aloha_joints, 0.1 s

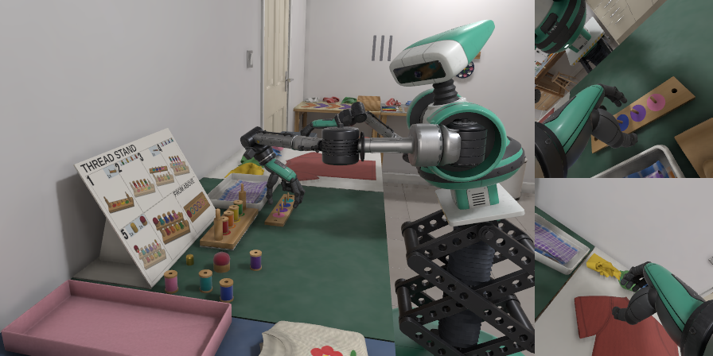R joints 14 52 10 140 30 -75 38, 522 -296 128, 40 -3 -92, 91 -8 40, 47, tips 14 16 124, 21 78 125, 4 78 125, -13 78 122, -28 80 110. L joints 103 9 -94 46 113 -114 -141, 557 80 28, 0 1 -100, 100 -3 0, 66, tips 15 -7 124, 24 -87 125, 7 -88 125, -10 -40 66, -22 -40 59. Torso joints 131. Base. Camera 331 1307 496, 21 -93 -30, -97 -22 1
[1.802, 0.149, -1.649, 0.800, 1.979, -1.992, -2.457, 0.68, 0.015, -0.007, 0.124, 0.024, -0.087, 0.125, 0.007, -0.088, 0.125, -0.010, -0.040, 0.066, -0.022, -0.040, 0.059, 0.250, 0.915, 0.181, 2.445, 0.517, -1.307, 0.665, 0.49, 0.014, 0.016, 0.124, 0.021, 0.078, 0.125, 0.004, 0.078, 0.125, -0.013, 0.078, 0.122, -0.028, 0.080, 0.110, 0.131, 0.000, 0.000, 0.000]

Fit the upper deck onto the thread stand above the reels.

[1.791, 0.145, -1.651, 0.791, 1.971, -1.985, -2.465, 0.69, 0.015, -0.006, 0.124, 0.024, -0.087, 0.125, 0.007, -0.088, 0.125, -0.010, -0.040, 0.067, -0.021, -0.040, 0.060, 0.250, 0.915, 0.181, 2.445, 0.517, -1.307, 0.665, 0.49, 0.015, 0.016, 0.124, 0.021, 0.078, 0.125, 0.004, 0.078, 0.125, -0.012, 0.079, 0.122, -0.028, 0.079, 0.110, 0.131, 0.000, 0.000, 0.000]
